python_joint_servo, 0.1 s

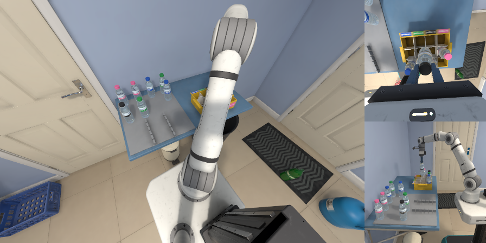R joints 46 30 72 0 77 -43, 483 -436 300, 1 0 -100, -6 -100 0, 30. Torso joints 529. Base. Camera -12 112 692, 52 -30 -80, -50 -86 0
arm.servo_j([0.803, 0.529, 1.258, 0.007, 1.341, -0.744])
arm.gripper.move(0.030)
torso.move(0.529)
base.move(0.000, 0.000, 0.000)

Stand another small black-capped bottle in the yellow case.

arm.servo_j([0.853, 0.563, 1.228, 0.004, 1.336, -0.793])
arm.gripper.move(0.018)
